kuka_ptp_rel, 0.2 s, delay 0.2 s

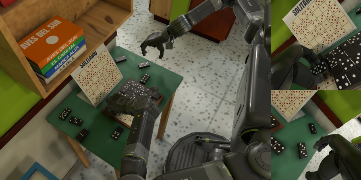R joints 98 69 -99 126 49 -65 67, 477 -268 70, 0 -1 -100, 100 0 0, 64, tips 15 7 124, 24 86 126, 7 86 126, -10 40 66, -21 39 60. L joints 90 35 -101 115 23 -66 86, 534 52 39, 25 -6 -97, -94 23 -26, 23, tips 15 -27 124, 24 -65 125, 6 -65 125, -10 -43 56, -22 -42 51. Torso joints 185. Base. Camera 301 473 877, 19 -53 -83, -94 -34 0

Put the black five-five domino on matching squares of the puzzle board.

R: PTP_REL {A1 0.00, A2 -0.03, A3 0.00, A4 -0.05, A5 0.02, A6 0.01, A7 -0.02}
R: GRIP(64.5)
L: PTP_REL {A1 -0.21, A2 -0.45, A3 0.04, A4 -0.86, A5 -0.06, A6 0.37, A7 -0.12}
L: GRIP(8.4)
